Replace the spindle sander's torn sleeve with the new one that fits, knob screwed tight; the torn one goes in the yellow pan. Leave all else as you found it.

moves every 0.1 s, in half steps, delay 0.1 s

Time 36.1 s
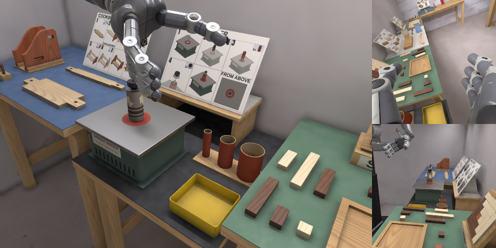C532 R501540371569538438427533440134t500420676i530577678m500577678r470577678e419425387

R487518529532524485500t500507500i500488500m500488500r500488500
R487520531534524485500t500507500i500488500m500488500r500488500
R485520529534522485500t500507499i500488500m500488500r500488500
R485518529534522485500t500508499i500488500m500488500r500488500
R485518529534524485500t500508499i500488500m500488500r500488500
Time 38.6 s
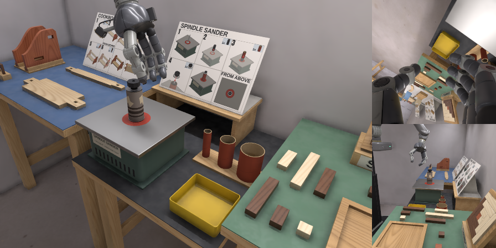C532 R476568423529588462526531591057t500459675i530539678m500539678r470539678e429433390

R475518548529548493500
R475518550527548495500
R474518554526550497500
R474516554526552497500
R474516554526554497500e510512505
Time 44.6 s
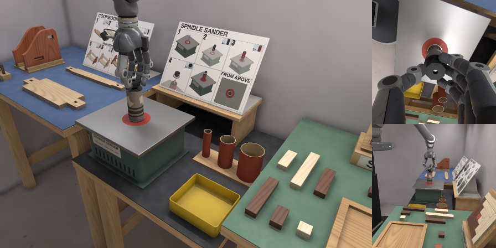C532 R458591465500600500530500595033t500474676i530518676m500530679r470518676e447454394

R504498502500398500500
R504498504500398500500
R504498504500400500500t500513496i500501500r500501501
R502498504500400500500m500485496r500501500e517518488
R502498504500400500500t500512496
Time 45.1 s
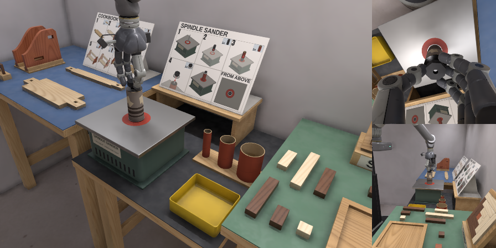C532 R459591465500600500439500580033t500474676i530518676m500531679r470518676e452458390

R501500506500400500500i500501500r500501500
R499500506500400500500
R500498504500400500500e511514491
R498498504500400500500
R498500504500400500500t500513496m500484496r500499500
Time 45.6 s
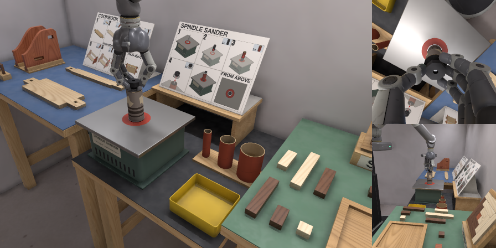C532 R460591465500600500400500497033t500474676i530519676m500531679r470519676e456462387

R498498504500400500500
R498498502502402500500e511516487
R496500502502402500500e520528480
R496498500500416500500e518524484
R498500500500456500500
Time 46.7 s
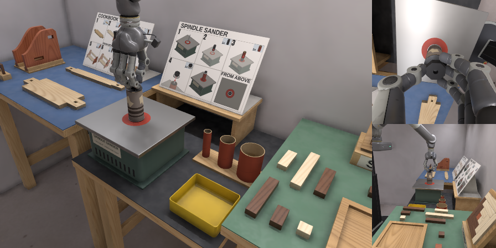C532 R459591466500600500452499412034t500474676i530519676m500531679r470519676e460468383

R498500498500510498500t500498500i500503500m500503500r500502500
R498500498500526500500t500497500i500505500m500504500r500504500
R500500498500560500500t500494500i500509501m500506500r500508501
R500500498500586500500t500491499i500512501m500505499r500512501
R500500500500594500500t500491499i500510501m500500499r500511501e485478513
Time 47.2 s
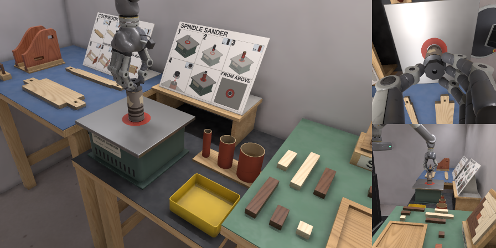C532 R459591466500600500426500433044t500468677i530525677m500536680r470524677e459467384

R500498500500596500500t500495499i500507501m500498499r500508501
R500498500500598500500t500499500
R500500500500598500500
R502500498500596500500e491490505
R500498500500596500500i500501500
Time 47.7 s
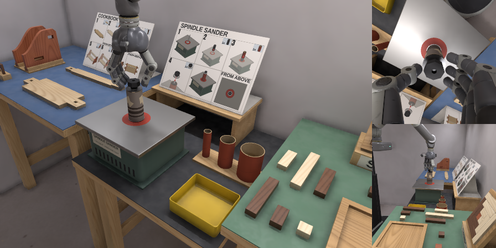C532 R459591465500600500402500519049t500463676i530534678m500536678r470534678e455462387

R500500498500596500500
R500498500500596500500e491488509
R500500500500598500500r500501500
R500500498500598500500
R498500500500598500500e487488509
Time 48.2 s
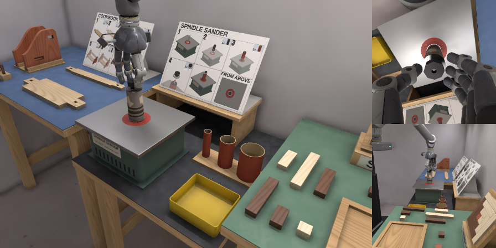C532 R459591465500600500456500590049t500463676i530534678m500535678r470534678e453459390

R498498500500600500500
R500500498500600500500
R500500500500600500500e484486515
R500500500500602500500
R500500500500602500500
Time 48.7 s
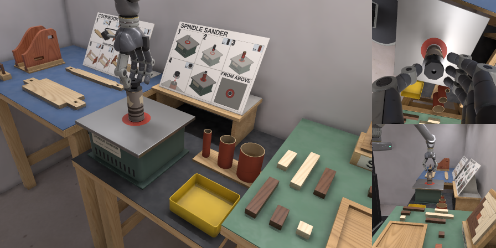C532 R459591465500600500548500587049t500463676i530534678m500535678r470535678e448455393

R500498500500600500500e480488516
R498498502500600500500
R498500500500602500500
R500500500500602500500e478486518
R500500500500602500500
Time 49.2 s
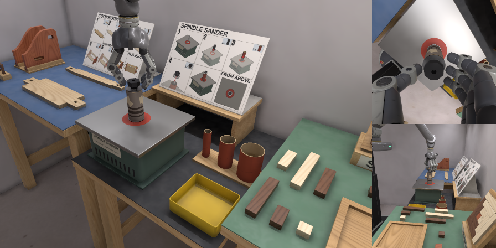C532 R459591465500600500600500509049t500463676i530534678m500535678r470535678e442451398

R502500500500602500500
R500498500500600500500e476488520
R498498502500600498500
R500500500500602498500e474490521
R500500500500600500500
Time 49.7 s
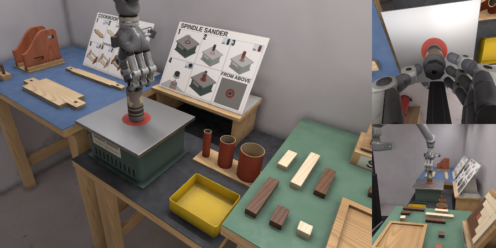C532 R459591465500600500563500423049t500463676i530534678m500535678r470535678e435448404

R500500500500570500500
R500500500500528500500
R500500500
hold
Rt500502500i500499500m500498499r500499500
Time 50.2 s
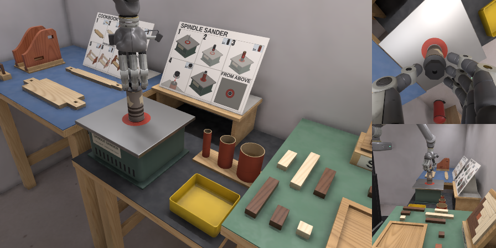C532 R459591466500600500526500404049t500463676i530534678m500535678r470535678e432447407

Rt500505500i500495500m500494499r500491500
Rm500495500
R500500500500498500500t500505500i500495500m500496500r500496500
Rt500505500i500495500m500496500r500496500
Rt500505500i500495500m500500501
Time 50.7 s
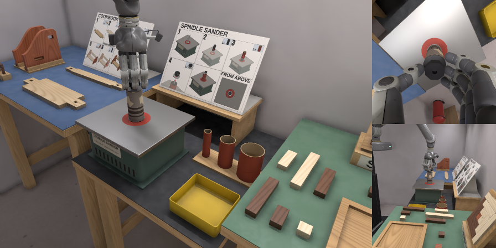C532 R459591466500600500527500404039t500468676i530529678m500531678r470527678e432447407

R500500502500498500500t500503499i500499500m500498500r500499500
R500500502500494500500t500510497i500496499m500494499r500496499
R500500500500488500500t500518493i500493497m500488496r500492497
R500500500500458500500i500492497m500487496r500491497
R498498498500418500500t500517494i500493498m500485496r500492498
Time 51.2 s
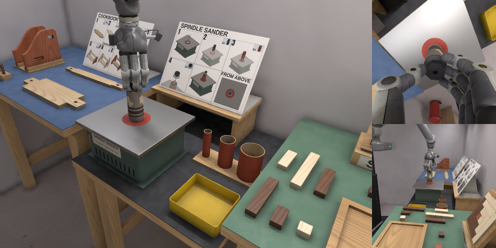C532 R458591466500600500536500407034t500474675i530522676m500531678r470521676e432447407

R500498496500396500500t500514496i500497500m500485497r500496500e531508473
R500498496500390500500t500512497r500499501
R502498496500390500500t500510497i500501501m500488498r500501501
R502498496502392500500t500508498i500502501m500489498r500502501
R502500498502392502500t500506498i500504501m500491498r500504501e533516469
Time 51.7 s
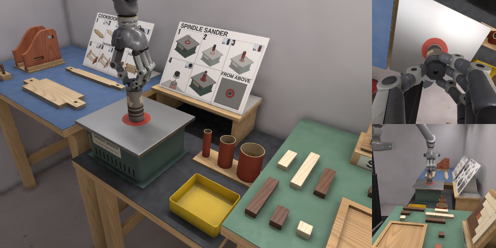C532 R458591466500600500598500478034t500474675i530518676m500531679r470516676e439449402

R504500498500394502500t500503499i500504501m500492498r500505501
R504500498500396500500t500501499i500505501m500493498r500505501
R504500500500394500500t500502500e527516477
R502500498500396500500t500506498i500501500m500493498r500501500
R502500498500400500500t500510498i500498500m500491498r500498500e529520475
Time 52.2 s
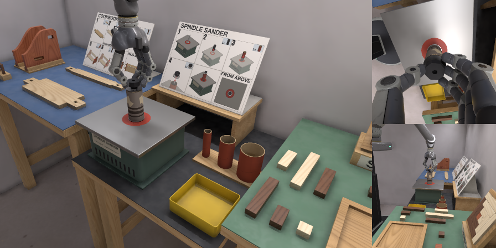C532 R458591465500600500570500571035t500471676i530524677m500530678r470522677e446453395

R502500500500400500500t500512496i500496499r500496499
R504500500500400500500m500490497
R504500502500402500500t500510497e518518484
R504500502500402500500t500508498i500500501m500490498r500500501
R504498502500400500500t500507498m500491498r500501500
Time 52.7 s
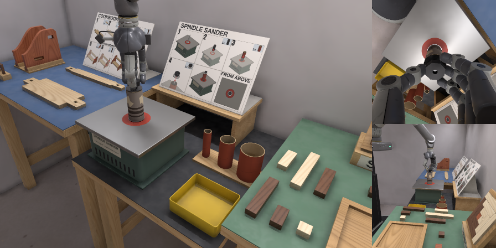C532 R459591465500600500483500599034t500473675i530520676m500530678r470518676e452458390

R502500504500400500500i500501500
R502500504500402500500t500505499i500502500m500492498r500502500e515516489
R502500504500402500500
R502500504500400500500
R500500504500400500500
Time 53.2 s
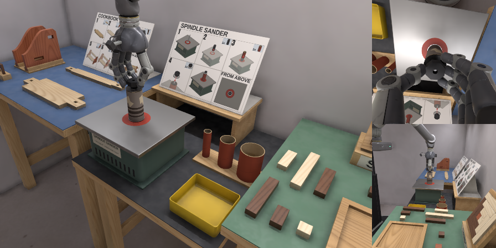C532 R459591465500600500410500544034t500473675i530522677m500531678r470520677e455462387

R500500504500400500500m500491498e509514493
R500500504500402500500
R500500504500404500500
R498500504500404500500e509512495
R498500504500406500500
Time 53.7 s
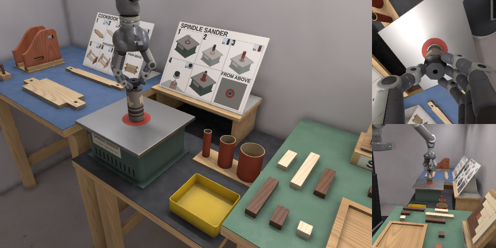C532 R459591465500600500412500453034t500473676i530523677m500531679r470521677e457464385

R498500502500408500500e511518491
R498500502500434500500
R498500502500472500500
hold
hold
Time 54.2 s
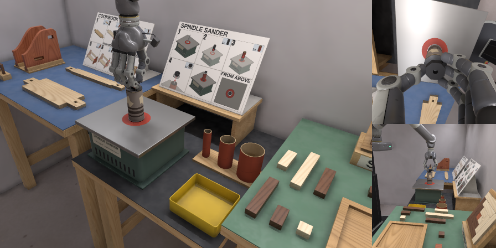C532 R459591466500600500451500413034t500473676i530523677m500531679r470521677e459468383

R498500500t500503499m500494499
R498500500500502500500t500501500m500499500
R498500498500508500500t500499500i500501500m500501500r500501500
R498500498500518502500t500498500i500503500m500503500r500503500
R498500498500550502500t500496500i500504500m500504500r500504500
R500502498500582500500t500495500i500507500m500505500r500508500e489482511
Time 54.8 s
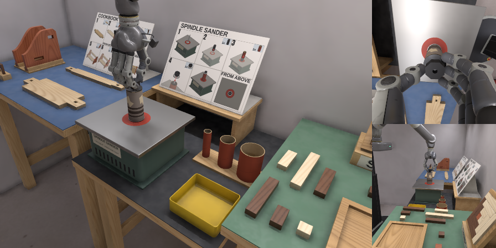C532 R459591466500600500441500419039t500471676i530524677m500533679r470522677e459467383

R500500498500596500500t500492500i500508501r500510501
R500498500500596500500t500493500i500507501m500500499r500509501
R502500498500596500500t500496500i500505501r500506501
R502500500500598500500t500499500
R500500500498598500500i500502500r500502500
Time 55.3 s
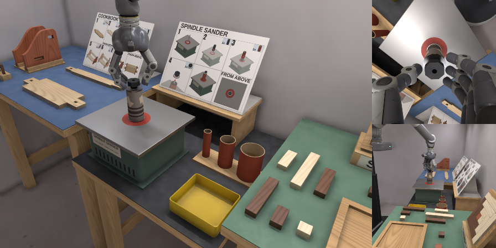C532 R459591465500600500400500496049t500463676i530533678m500535678r470533678e456463386

R500498500498596500500e489488509
R500498498500596500500r500501500
R498500498500598500500
R500500500500596500500e489488511
R500500502500596500500
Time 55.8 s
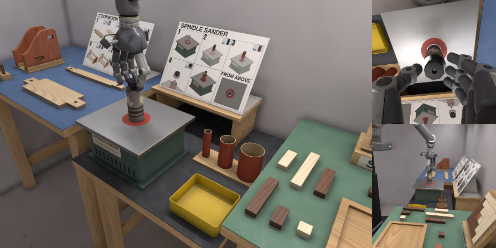C532 R459591465500600500438500578049t500463676i530535678m500535678r470534678e453459389

R500500500500598500500
R500498498500600500500e485486511
R498498500500600500500
R500500498500602500500
R500500500500602500500e484488515
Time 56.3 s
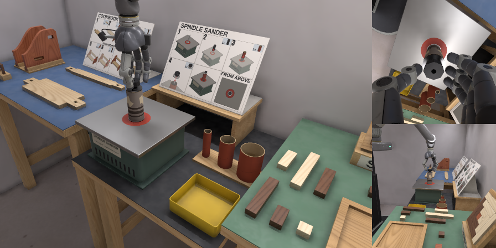C532 R459591465500600500527500596049t500463676i530535678m500535678r470534678e449455393

R500500500500602500500
R500500500500602500500
R498500500500602500500
R498498502500602500500e478488518
R500498500500600500500
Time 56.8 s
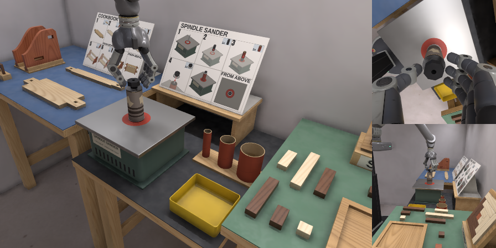C532 R459591465500600500595500530049t500463676i530535678m500535678r470534678e443451398

R502500498500600500500
R500500500500602500500e474488521
R498500502500602498500
R500500502500602498500e474490521
R500498500500602500500
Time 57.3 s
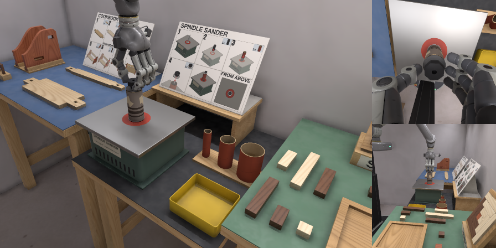C532 R458591466500600500579500438049t500463676i530535678m500535678r470534678e436448404

R502500498500600500500
R500500500500580500500
R498500502500542500500
hold
hold
